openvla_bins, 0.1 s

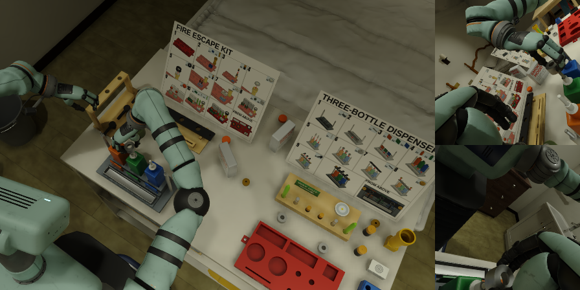R -268 7 1094, -1 44 90, -93 32 -17, 24, tips 13 19 104, 21 55 105, 5 57 105. L -395 -114 1098, 21 42 88, -97 20 14, 27, tips 12 -20 104, 20 -58 105, 5 -59 105. Base. Camera 1192, 0 -45 -89

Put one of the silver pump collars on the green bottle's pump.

128 129 129 128 128 128 29 128 128 128 128 128 128 128 128 128 128 128 128 128 128 128 85 128 128 128 128 128 128 128 128 128 128 128 128
